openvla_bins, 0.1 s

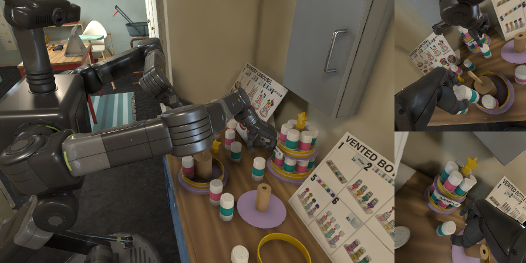R 229 64 882, 2 85 53, 100 -1 -2, 36, tips 15 12 124, 15 82 125, 6 44 74, -10 40 66, -22 39 59. L -28 -6 889, 2 85 53, -87 27 -40, 22, tips 15 -21 124, 15 -70 125, 6 -45 62, -10 -42 56, -22 -42 51. Base. Camera 675, -2 -85 -53

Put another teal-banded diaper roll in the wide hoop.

128 132 130 128 128 128 95 128 128 128 128 128 128 128 128 128 128 128 128 128 128 128 128 135 132 128 128 128 17 128 128 128 128 128 128 128 128 128 128 128 128 128 128 128 128 128 128
